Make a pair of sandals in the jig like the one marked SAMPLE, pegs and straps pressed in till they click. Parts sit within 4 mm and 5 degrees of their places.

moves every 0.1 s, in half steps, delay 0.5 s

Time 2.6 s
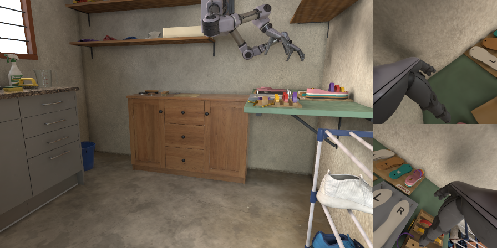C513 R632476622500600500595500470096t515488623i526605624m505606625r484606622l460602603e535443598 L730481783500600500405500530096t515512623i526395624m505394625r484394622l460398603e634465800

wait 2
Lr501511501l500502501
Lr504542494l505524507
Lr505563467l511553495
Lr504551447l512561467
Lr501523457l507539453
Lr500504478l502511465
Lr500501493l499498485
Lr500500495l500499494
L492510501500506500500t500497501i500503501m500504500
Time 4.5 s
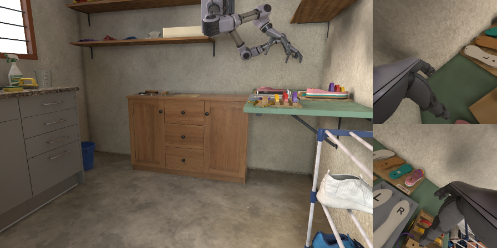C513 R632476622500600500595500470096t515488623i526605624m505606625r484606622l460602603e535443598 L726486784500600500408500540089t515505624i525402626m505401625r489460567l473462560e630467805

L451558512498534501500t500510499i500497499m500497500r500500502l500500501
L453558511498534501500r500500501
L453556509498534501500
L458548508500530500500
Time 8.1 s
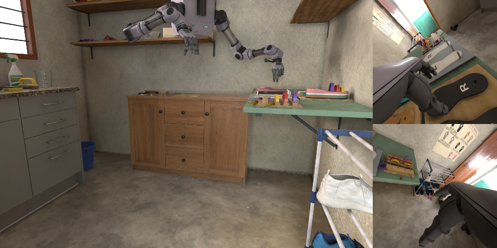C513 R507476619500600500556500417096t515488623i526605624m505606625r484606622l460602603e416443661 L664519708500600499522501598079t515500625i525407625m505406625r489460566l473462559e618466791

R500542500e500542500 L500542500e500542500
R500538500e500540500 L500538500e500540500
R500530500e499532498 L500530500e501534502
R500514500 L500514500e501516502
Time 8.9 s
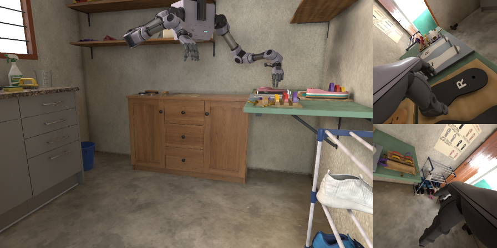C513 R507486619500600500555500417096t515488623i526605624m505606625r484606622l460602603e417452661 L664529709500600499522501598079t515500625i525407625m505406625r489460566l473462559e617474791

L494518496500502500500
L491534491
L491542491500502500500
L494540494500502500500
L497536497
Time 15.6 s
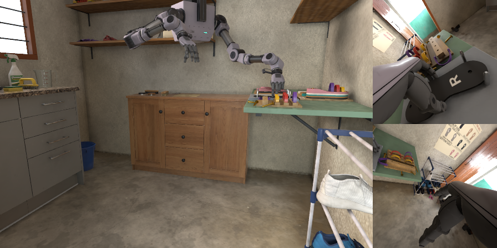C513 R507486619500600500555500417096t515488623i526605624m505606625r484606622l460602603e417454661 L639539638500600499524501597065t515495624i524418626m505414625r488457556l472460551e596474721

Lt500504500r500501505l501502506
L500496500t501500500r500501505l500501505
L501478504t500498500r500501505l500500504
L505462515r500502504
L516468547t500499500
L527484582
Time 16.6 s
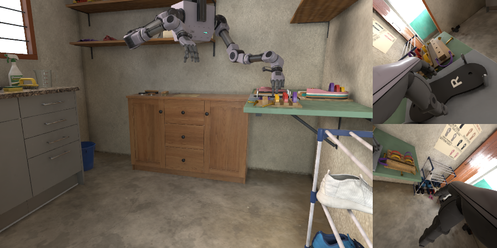C513 R507486619500600500555500417096t515488623i526605624m505606625r484606622l460602603e417454661 L639535639500600499524501597079t515501624i525406626m505406625r489459565l473462559e595476723

L534496602
L536496602
L535498598500502500500
L534496601
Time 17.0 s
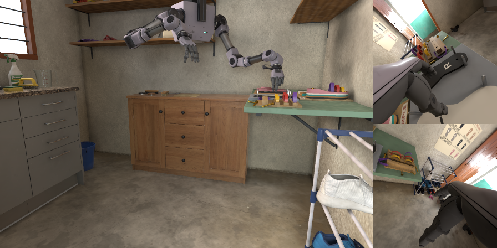C513 R507486619500600500556500417096t515488623i526605624m505606625r484606622l460602603e416454661 L646532662501600498525502597079t515500624i525406626m505406625r489460566l473462559e600485745

L534496601501502502500
L534498601
L535496600
L533496599500502500500
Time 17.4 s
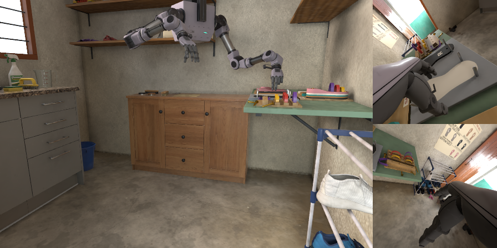C513 R507486619500600500556500417096t515488623i526605624m505606625r484606622l460602603e416454661 L654531684500600499526501597079t515500624i525406626m505406625r489460566l473462559e608486768

L533496599
L532498595
L528498579
L520498552500502500500
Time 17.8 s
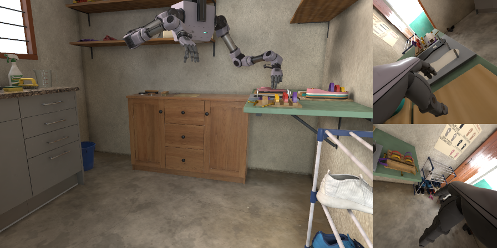C513 R507486619500600500556500417096t515488623i526605624m505606625r484606622l460602603e416454661 L661531706500600499527501596079t515500624i525406626m505406625r489460566l473462559e617477791

L508498525
hold
hold
L500500500
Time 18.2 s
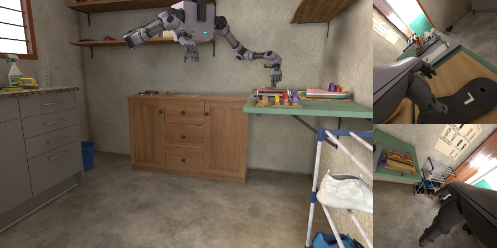C513 R507486619500600500556500417096t515488623i526605624m505606625r484606622l460602603e416453661 L667530725500600499528501596079t515500624i525406626m505406625r489460566l473462559e623464806

L501504502
L501520502
L499534498
L497542497
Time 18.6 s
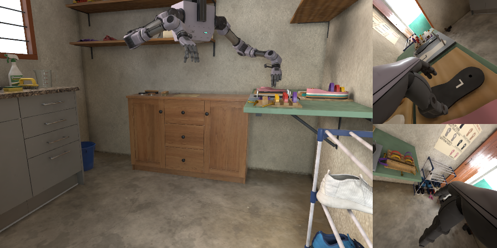C513 R507486619500600500555500417096t515488623i526605624m505606625r484606622l460602603e416454661 L670529732500600499529501596079t515500624i525406626m505406625r489460566l473462559e626457811

L499540498
L501536502500500500500
L500526500
L500514500
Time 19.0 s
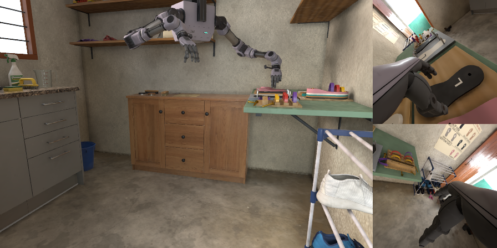C513 R507486619500600500555500417096t515488623i526605624m505606625r484606622l460602603e417454661 L670534732500600499529501596079t515500624i525406626m505406625r489460566l473462559e624461809

L502504499500500500500
hold
hold
Lt499497500m500502500
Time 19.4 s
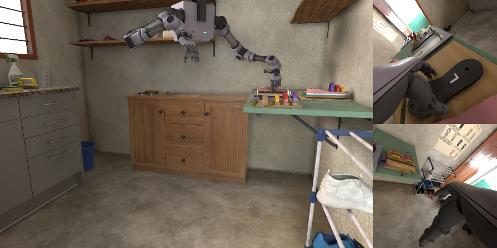C513 R507486619500600500555500417096t515488623i526605624m505606625r484606622l460602603e417454661 L670541732500600498529502596079t515500624i525406626m505406625r489460566l473462559e622466805

Lt499494500i500504500m500505500
Lt499490500i499507499m500509500
Lt499487500i499510499m500512500
L498504501t499486500i499510500m500512500
Lt500486500i499510500m500499500
Lt500499500i499511500
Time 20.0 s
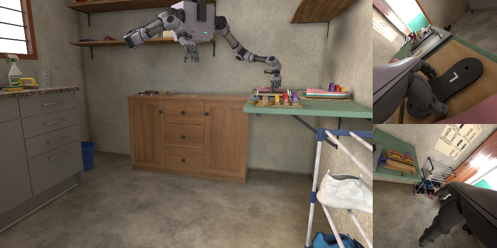C513 R507486619500600500555500417096t515488623i526605624m505606625r484606622l460602603e416454661 L670541732499600499529501596079t516501624i525406626m505406625r489460566l473462559e622467804

Lt500496501i500501500m500502500
Lt501490501i500503500m500507500r500500499l500500499
L498504501t501483500i500504500m500509500r500500497l500500497
L498500501t501480499i500507499m500508499
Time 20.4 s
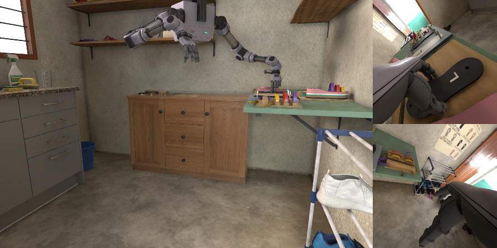C513 R507486619500600500555500417096t515488623i526605624m505606625r484606622l460602603e417454661 L670541732500600499529501596065t515496624i524418625m505412625r489460566l473462559e622467804

L497478499r500500497
L497452497i499508499m500508499r500500497l500500498
L497428484t501483499m500509499l500500498
L489422466r500500497l500500498
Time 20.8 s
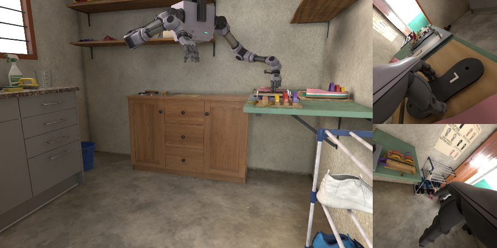C513 R507486619500600500555500417096t515488623i526605624m505606625r484606622l460602603e416454661 L670541732500600499529501596064t515495624i524419625m505413625r489460565l473462559e622467804

L479444437r500499497l500499498
L472472415
L466492406r500499498l500499498
L467498408
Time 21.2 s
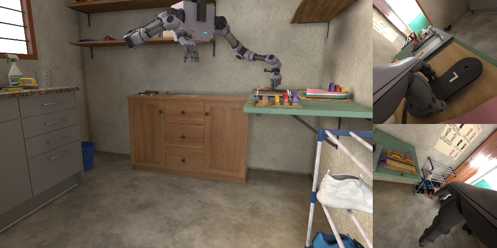C513 R507486619500600500555500417096t515488623i526605624m505606625r484606622l460602603e416454661 L670534732500600499529501596061t515493624i524420625m505413625r489460561l473462556e625461808

L469500407
L468500403500502500500r500499499l500499498
L468498403
L468498405
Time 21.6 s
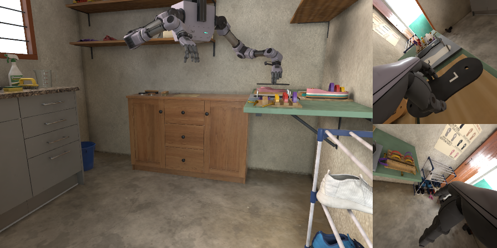C513 R507487619500600500555500417096t515488623i526605624m505606625r484606622l460602603e417454661 L666524719500600499529501596061t515493624i524420625m505414625r488459558l473461553e624465803

L470500409
L468500411
L473506427
L484512451
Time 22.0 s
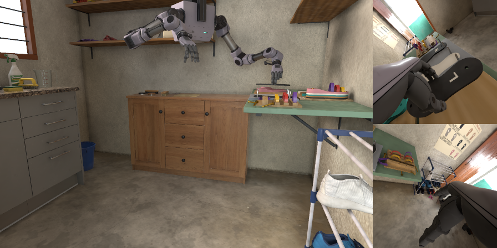C513 R507486619500600500555500417096t515488623i526605624m505606625r484606622l460602603e417454661 L659524699499600499529502596061t515493624i523420625m505414625r488459557l472461552e615480782

L492510477
hold
hold
hold
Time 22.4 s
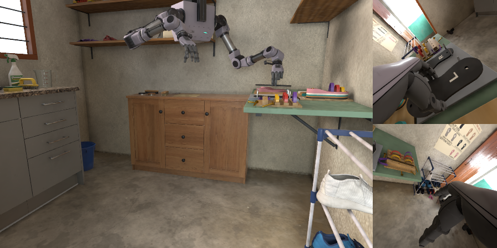C513 R507486619500600500555500417096t515488623i526605624m505606625r484606622l460602603e417454661 L652524678499600499530502596061t515493624i523420625m505414625r488458556l472460550e607485759

L500500500
hold
L500502500500502500500
L502506499
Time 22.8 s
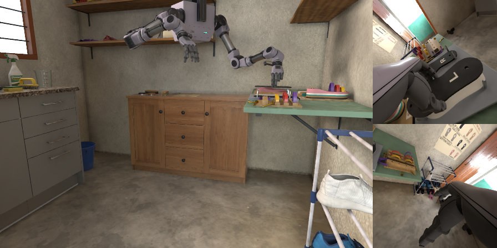C513 R507486619500600500555500417096t515488623i526605624m505606625r484606622l460602603e417454661 L649526672499600499530501595061t515493624i523420625m505414625r488458556l472460550e604485752

L502516499
L500528500
L500538500
L500542500
L500536500
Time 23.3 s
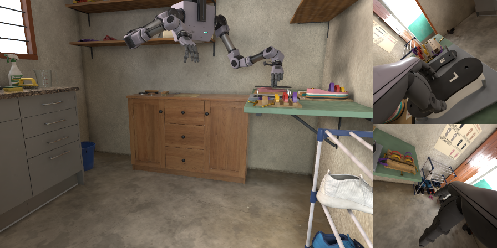C513 R507486619500600500555500417096t515488623i526605624m505606625r484606622l460602603e416454661 L649526672499600499530501595061t515493624i523420625m505414625r488458556l472460550e604486752

L500532500
L500520500
L500508500
hold
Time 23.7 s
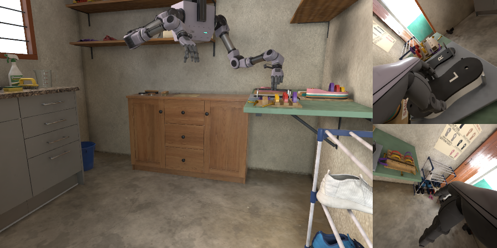C513 R507486619500600500555500417096t515488623i526605624m505606625r484606622l460602603e416454661 L649532672499600499531501595061t515493624i523420625m505414625r488458556l472460550e603486751

hold
Lt501488499i500505499m500506499r500499500
Lt500496500i500502500m500502500
Lt500501500i500499500m500499500r500501500
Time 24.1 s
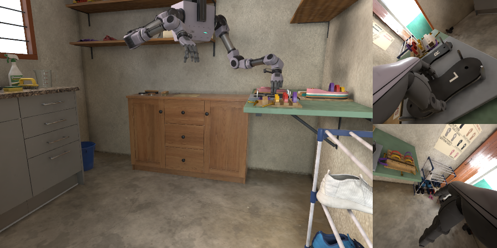C513 R507486619500600500555500417096t515488623i526605624m505606625r484606622l460602603e417454661 L650539672499600499531502595061t515493624i523420625m505414625r488458556l472460550e603486750

Lr500501500
Li500499500m500499500
Lt500501500i500499500m500499500
Lt500502500i500497500m500497500
Lt500505500i501493500m500495500r500501503l500501503
Li501492500m500496500r500501505l500501504
